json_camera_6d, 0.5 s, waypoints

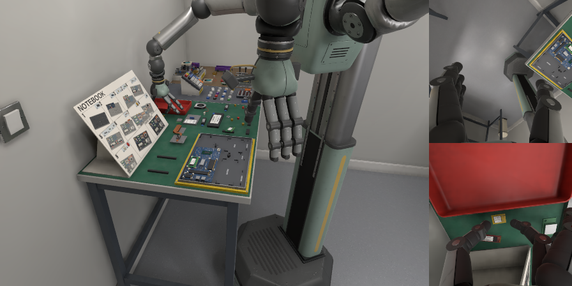R -272 -171 1399, 1 84 54, 97 13 -22, 34, tips 0 -27 145, 23 102 129, 0 25 146, -23 100 131. L 101 -23 538, 0 86 52, -34 -49 81, 126, tips 0 76 145, 23 -74 147, 0 -74 147, -23 -74 147. Base. Camera 620, 0 -85 -52
{"right": {"position": [-0.272, -0.171, 1.399], "rotation": [0.254, -0.526, 0.812, 0.967, 0.133, -0.217], "gripper": 0.034, "thumb": [0.000, -0.027, 0.145], "index": [0.023, 0.102, 0.129], "middle": [0.000, 0.025, 0.146], "ring": [-0.023, 0.100, 0.131]}, "left": {"position": [0.101, -0.023, 0.538], "rotation": [-0.942, 0.171, -0.288, -0.335, -0.488, 0.806], "gripper": 0.126, "thumb": [0.000, 0.076, 0.145], "index": [0.023, -0.074, 0.147], "middle": [0.000, -0.074, 0.147], "ring": [-0.023, -0.074, 0.147]}, "base": [0.000, 0.000, 0.000]}

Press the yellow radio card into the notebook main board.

{"right": {"position": [-0.273, -0.169, 1.399], "rotation": [0.254, -0.525, 0.812, 0.967, 0.136, -0.215], "gripper": 0.034, "thumb": [0.000, -0.027, 0.145], "index": [0.023, 0.102, 0.129], "middle": [0.000, 0.026, 0.147], "ring": [-0.023, 0.103, 0.129]}, "left": {"position": [0.101, -0.022, 0.537], "rotation": [-0.945, 0.170, -0.280, -0.328, -0.492, 0.807], "gripper": 0.126, "thumb": [0.000, 0.076, 0.145], "index": [0.023, -0.074, 0.147], "middle": [0.000, -0.074, 0.147], "ring": [-0.023, -0.074, 0.147]}, "base": [0.000, 0.000, 0.000]}
